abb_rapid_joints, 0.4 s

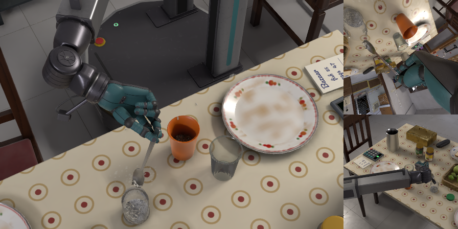R joints -51 89 265 66 -81 153, 409 760 253, -17 98 -5, -77 -16 -62, 0, tips 15 43 122, 23 56 121, 7 52 123, -8 29 64, -17 31 57. Torso joints 613. Camera 671 1319 1243, -27 -49 -83, -88 48 0
MoveAbsJ [-50.9,89.4,265.2,65.6,-80.7,153.0], vmax, fine, tool0;
g_MoveTo 0.0;
Set_thumb [15.4,42.6,122.0];
Set_index [23.3,55.6,121.4];
Set_middle [6.5,51.6,122.5];
Set_ring [-8.0,28.8,64.2];
Set_little [-17.0,31.1,56.8];
Set_torso [613.2];

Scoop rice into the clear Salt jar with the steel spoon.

MoveAbsJ [-54.5,90.7,169.7,64.7,-82.1,152.8], vmax, fine, tool0;
Set_thumb [20.1,84.5,91.0];
Set_index [20.8,42.5,116.3];
Set_middle [2.6,25.6,103.6];
Set_ring [-7.7,29.1,62.7];
Set_little [-16.2,31.2,58.3];
